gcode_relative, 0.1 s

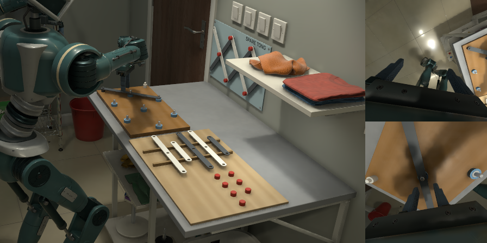R 529 67 61, 0 0 -100, -91 -43 0, 37. L 331 359 253, 0 0 -100, 42 -91 0, 110. Base. Camera -916 -1443 862, 71 57 -42, 65 -76 7

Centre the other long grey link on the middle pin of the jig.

T1 G91 G1 X-7.0 Y-21.0 Z4.8 A0.0 B-0.1 C-1.5 S37.0
